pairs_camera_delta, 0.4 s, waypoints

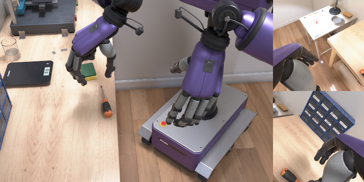R -168 -62 1320, 0 73 69, -95 21 -23, 76, tips 26 28 218, 41 130 220, 11 131 219, -17 70 116, -38 68 104. L 135 11 1189, -33 36 87, 8 -91 40, 168, tips 26 19 216, 37 -182 218, 7 -183 219, -22 -184 213, -49 -181 180. Camera 1886, 0 -73 -68

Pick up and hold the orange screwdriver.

R: position x=+42 y=+60 z=+4 rotation rx=-0.7 ry=+3.7 rz=+3.4 grip=-6 thumb thumb_x=+0 thumb_y=+6 thumb_z=+0 index index_x=+0 index_y=+0 index_z=-1 middle middle_x=+0 middle_y=-1 middle_z=+0 ring ring_x=+0 ring_y=+0 ring_z=+0 little little_x=+1 little_y=+1 little_z=+0 | L: position x=-5 y=+13 z=+16 rotation rx=+8.9 ry=-10.2 rz=-5.6
